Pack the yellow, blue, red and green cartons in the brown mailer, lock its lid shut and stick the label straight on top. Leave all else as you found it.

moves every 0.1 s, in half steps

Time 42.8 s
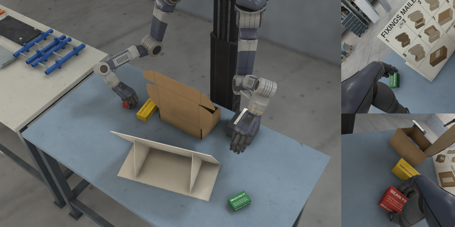C547 R426855597500600500591500458039t516518624i521572626m504572625r487572622l473568609e458808653 L553810494500600500565500576096t515512623i521394624m504394625r487393622l472396602e565807570

hold
hold
hold
R500494503
R500488503
R502476501
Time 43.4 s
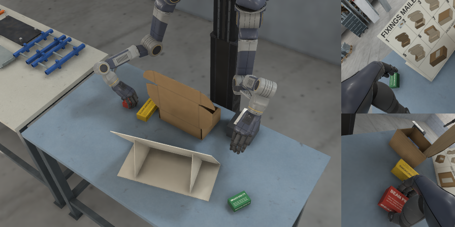C547 R426854597500600500591500458039t516518624i521572626m504572625r488572622l473568609e458808653 L553810494500600500565500576096t515512623i521394624m504394625r487393622l472396602e565807570

R502466501
R502456501
R500448503
R500442503
R502444501e482490500
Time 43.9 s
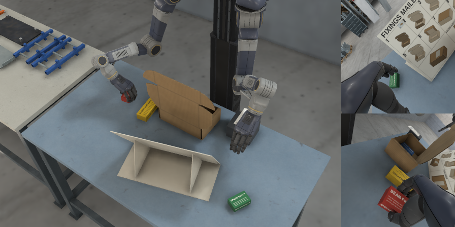C547 R426842597500600500591500458039t516518624i521572626m504572625r488572622l473568609e456807652 L553810494500600500565500576096t515512623i521394624m504394625r487393622l472396602e565807570

R502464501e483492504
R500488503498500499500
hold
hold
R544504514493504505500t500533490m500490497
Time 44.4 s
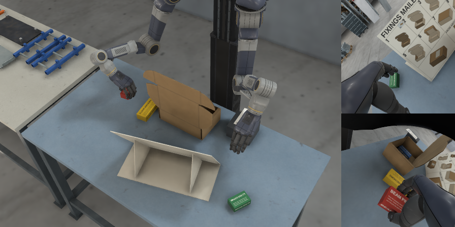C547 R426837597500600500591500458039t516518624i521572626m504572625r488572622l473568609e455806652 L553810494500600500565500576096t515512623i521394624m504394625r487393622l472396602e566807571

R587508528488510508500
R606502533487514509500
R604492529484514510500
R599474511485512508500
R590456491489510506500
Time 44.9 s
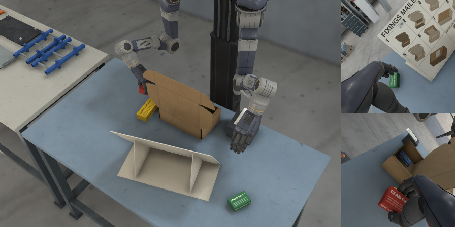C547 R451836603490599487585501448039t515518624i521572626m504572625r488572622l473568609e483815666 L554810494500600500565500576096t515512623i521394624m504394625r487393622l472396602e566807571

R581448470493508502500
R578450456
R576454449
R577460445501500498500
R578468443503502497500
